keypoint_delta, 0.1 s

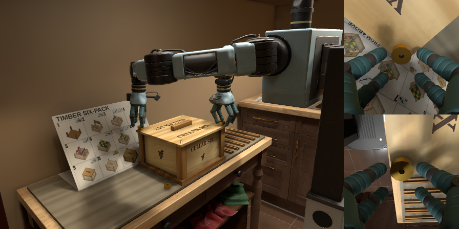R 221 335 1065, 6 100 5, -68 0 73, 35, tips 18 -26 131, 19 26 131, -19 26 131, -19 -26 131. L -154 319 1026, -8 100 0, -2 -1 -100, 35, tips 19 26 131, 19 -26 131, -19 -26 131, -19 26 131. Base. Camera 533, -1 27 96, 100 3 0

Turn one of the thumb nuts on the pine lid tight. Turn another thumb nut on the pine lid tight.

R496499504502501535478501474t500500500i500500500m500501500r500499500 L492501501500500494496500503t500500500i500500500m500499501r500500500
